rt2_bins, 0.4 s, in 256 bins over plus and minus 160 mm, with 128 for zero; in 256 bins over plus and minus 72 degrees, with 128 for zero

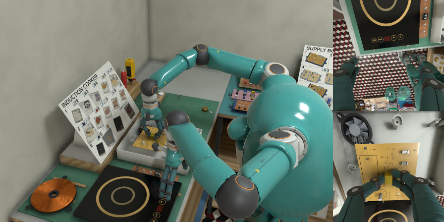R 516 -41 107, -5 1 -100, -100 8 5, 11, tips 0 -14 145, 12 14 146, -12 13 146. L 346 290 198, 0 -1 -100, -26 -96 1, 126, tips 0 75 145, 12 -74 147, -12 -74 147. Base. Camera 205 1040 976, 19 -81 -55, -97 -23 1

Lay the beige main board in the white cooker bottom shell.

0 131 133 121 128 128 128 255 128 128 128 128 128 128 128 128 128 128 128 128 128 128 128 0 128 128 128 128 128 128 128 128 128 128 128 128
